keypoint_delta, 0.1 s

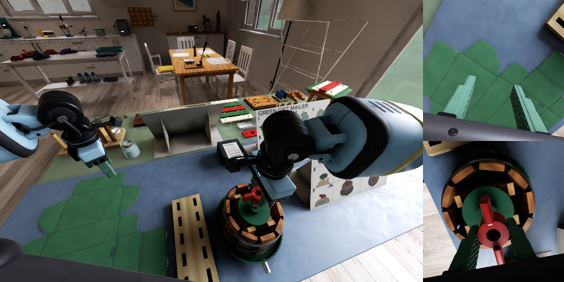R 128 366 187, 0 100 1, -25 -1 97, 37. L -328 367 277, 1 100 1, 63 0 -78, 50. Base. Camera 588, 0 67 74, 100 0 0

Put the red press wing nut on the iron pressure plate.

R499499495497500513503500487 L500500500 B500500500
